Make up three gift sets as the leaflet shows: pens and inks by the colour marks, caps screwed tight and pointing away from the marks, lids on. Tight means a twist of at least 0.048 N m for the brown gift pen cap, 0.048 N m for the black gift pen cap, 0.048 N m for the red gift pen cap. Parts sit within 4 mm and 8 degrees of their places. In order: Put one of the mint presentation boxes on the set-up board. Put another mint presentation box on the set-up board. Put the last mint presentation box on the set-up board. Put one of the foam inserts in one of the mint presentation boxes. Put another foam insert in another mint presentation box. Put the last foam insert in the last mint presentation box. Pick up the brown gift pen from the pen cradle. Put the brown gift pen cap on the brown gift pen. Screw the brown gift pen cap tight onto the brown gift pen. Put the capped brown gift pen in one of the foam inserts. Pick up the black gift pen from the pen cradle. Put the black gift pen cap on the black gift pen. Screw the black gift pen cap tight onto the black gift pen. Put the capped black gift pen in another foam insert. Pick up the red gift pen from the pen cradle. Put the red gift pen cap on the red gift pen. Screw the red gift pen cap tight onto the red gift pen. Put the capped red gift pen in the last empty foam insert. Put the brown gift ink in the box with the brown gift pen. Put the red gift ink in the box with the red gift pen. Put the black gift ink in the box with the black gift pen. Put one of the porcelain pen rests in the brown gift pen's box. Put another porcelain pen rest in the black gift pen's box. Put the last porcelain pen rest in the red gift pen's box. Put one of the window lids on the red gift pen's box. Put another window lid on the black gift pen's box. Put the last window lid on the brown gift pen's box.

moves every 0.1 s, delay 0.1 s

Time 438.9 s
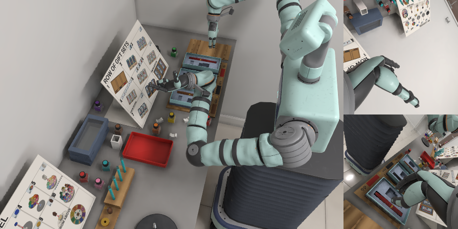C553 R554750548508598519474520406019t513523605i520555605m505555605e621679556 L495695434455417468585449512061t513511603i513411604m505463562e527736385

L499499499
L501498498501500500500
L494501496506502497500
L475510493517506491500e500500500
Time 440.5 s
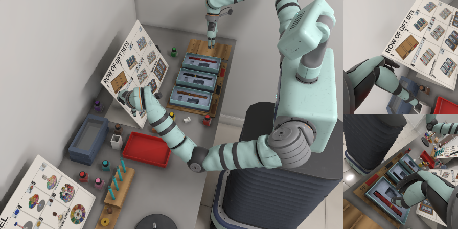C553 R553750548508598519474520405019t513523605i520555605m505555605e622679556 L460736439486598512569518430061t513511603i513411604m505463562e528739381

L501498499501500500500
hold
L501499498t500496501i500502500
L499504499t500491501i500507501
L496509500t500487501i500511501
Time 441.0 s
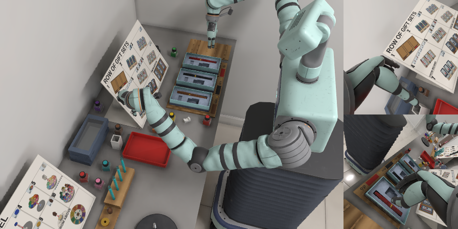C553 R553750548508598519474520405019t513523605i520555605m505555605e622679556 L460736439487598513570519431060t513510603i513412604m505463562e529739381

L491518501i500514501
L486528502t500492500i500513500
L483535503t500495499i500506500
L481539504t499497498i499504500
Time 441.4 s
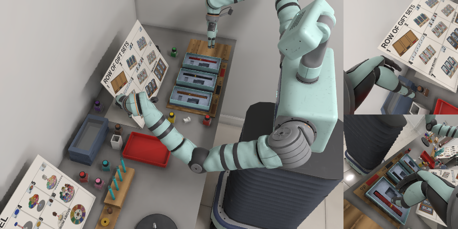C553 R553750548508598519474520405019t513523605i520555605m505555605e622679556 L454747440487598513570518431037t513496606i513429605m505463562e529740381

L482537504t500502500i500504500
L485533503t500491500i501514499m500500499
L489524502t500497500i500501500m500501500
L493515500i500497500
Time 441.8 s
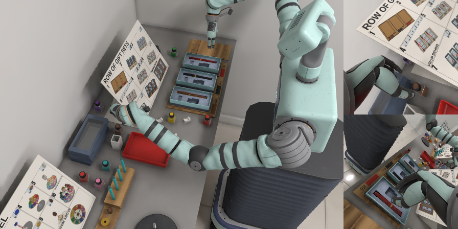C553 R553750548508598519474520405019t513523605i520555605m505555605e622679556 L447762442487598513570518431033t513494605i513434605m505463562e529739383

L497506499t500500499m500500501
L500501499
hold
hold
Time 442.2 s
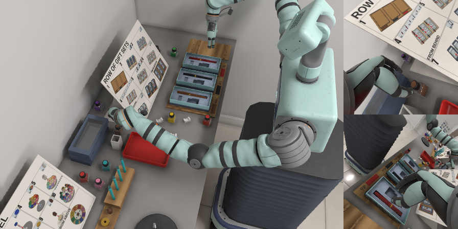C553 R553750548508598519474520405019t513523605i520555605m505555605e622679556 L445766443487598513570519431030t513490604i513432605m505464563e529738384

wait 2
L502501499
L502505500500500501500
L501511500
L501515499
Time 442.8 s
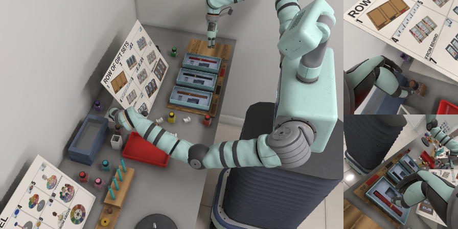C553 R553750548508598519474520405019t513523605i520555605m505555605e622679556 L445769443486598513569519431030t513490604i513431605m505463563e529739384

L501515498
L501513498
L502509499
L502504499
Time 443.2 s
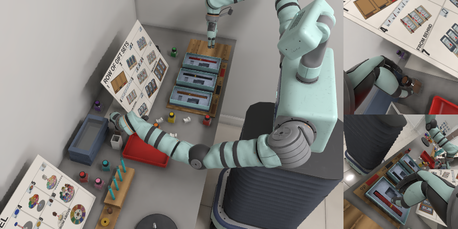C553 R553750548508598519474520405019t513523605i520555605m505555605e622679556 L445775443486598513569519431030t513490604i513431605m505463563e530740384

hold
hold
Lt500496500i500503500
Lt500491500i500509500
Lt500487500i500512500
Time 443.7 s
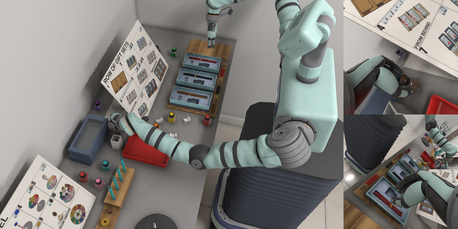C553 R553750548508598519474520405019t513523605i520555605m505555605e622679556 L445776443486598513569519431028t513489604i513433605m505463563e530740384

Lt500489500i500512500
Lt500490500i500511500
Lt500493500i500504500
Lt500499500i500503499m500500499
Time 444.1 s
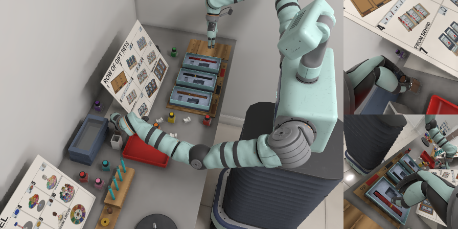C553 R553750548508598519474520405019t513523605i520555605m505555605e622679556 L445776443486598513569519431011t513478605i513444606m505463563e530740384

Lt501492497i502511496m500500497
Lt501485494i503518493
Lt502482494i503518493m500500497
Lt502481494i503518494m500500497
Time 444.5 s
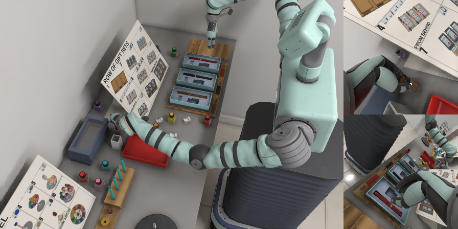C553 R553750548508598519474520405019t513523605i520555605m505555605e622679556 L445776443486598513569519431010t513477604i513446605m505463560e530740384

hold
Lm500500497
Li501518493
hold
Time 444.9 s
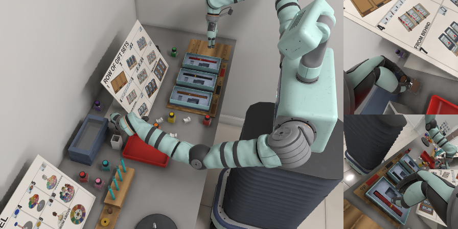C553 R553750548508598519474520405019t513523605i520555605m505555605e622679556 L445776443486598513569519431010t513477604i515446605m505463557e530740384

Lm500500498
L501495499
L501491498
L503485497501501500500t502481494m500499498
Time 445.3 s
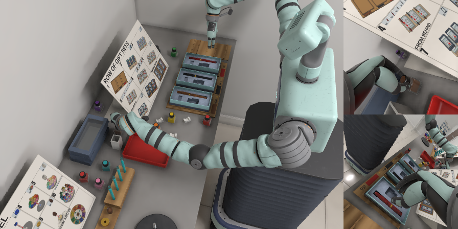C553 R553750548508598519474520405019t513523605i520555605m505555605e622679556 L445775443486598513569519431010t513477604i513447605m506463555e530740384

L507480496501502500500
L517477493500505500500
L530476489500508500500
L542479485501512499500
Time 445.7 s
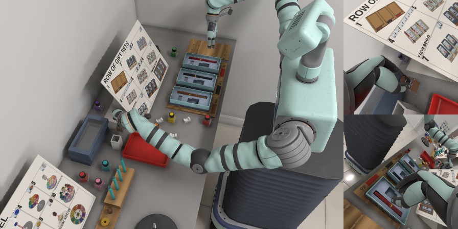C553 R553750548508598519474520405019t513523605i520555605m505555605e622679556 L452766440486598514564520426011t513477604i513447605m506462553e533745379

L549482483501514499500
L553486482500515499500
L555490481500516499500
L555494481500517499500e519517476
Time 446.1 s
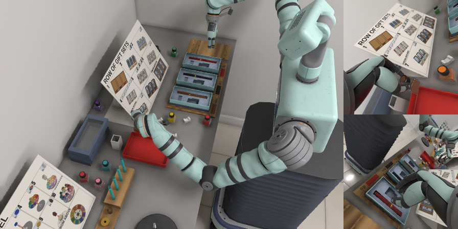C553 R553750548508598519474520405019t513523605i520555605m505555605e622679556 L472760434489598517549520415011t513477604i513447605m506462553e539753370

L555496481500517498500e519514476
L555499481500517498500e520512473
L555501481500516499500e521510471
L555504481500516499500e523509471
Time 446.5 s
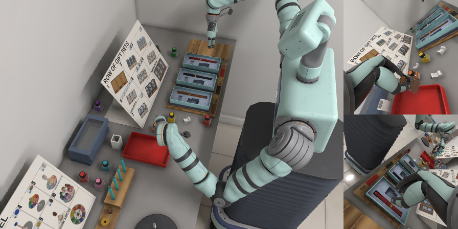C553 R553750548508598519474520405019t513523605i520555605m505555605e621679556 L496759426493598519528520406011t513477604i513447605m506462553e548761358

L555507481499517498500e524507472
L553509482499516498500e526506474
L550511483500515498500e528506477
L543514485500513499500e528506481
